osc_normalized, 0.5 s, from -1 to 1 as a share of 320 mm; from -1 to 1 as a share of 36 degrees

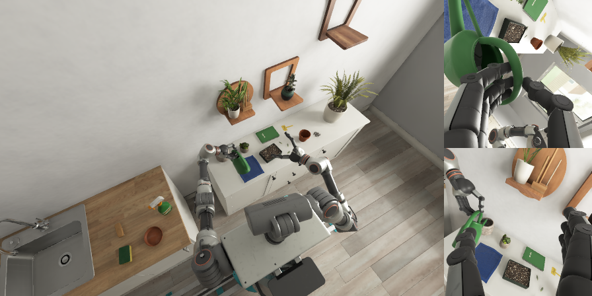R 458 -373 487, 94 28 -19, 34 -84 43, 126, tips 0 -75 145, 23 74 147, 0 74 147, -23 74 147. L 645 -165 306, -9 -82 -56, 45 -54 71, 5, tips 0 14 144, 23 -15 147, 0 -9 146, -23 -15 147. Base. Camera 12 172 1543, 49 -18 -85, -45 -89 -6

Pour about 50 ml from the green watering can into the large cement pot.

[0.000, 0.000, 0.000, 0.000, 0.000, 0.000, -1.00, 0.000, 0.000, 0.000, 0.000, 0.000, 0.000, 0.000, 0.000, 0.000, 0.000, 0.000, 0.000, 0.000, 0.000, 0.000, 0.000, 0.000, 0.000, 1.00, 0.000, 0.000, 0.000, 0.000, 0.000, 0.000, 0.000, 0.000, 0.000, 0.000, 0.000, 0.000, 0.000, 0.000, 0.000]
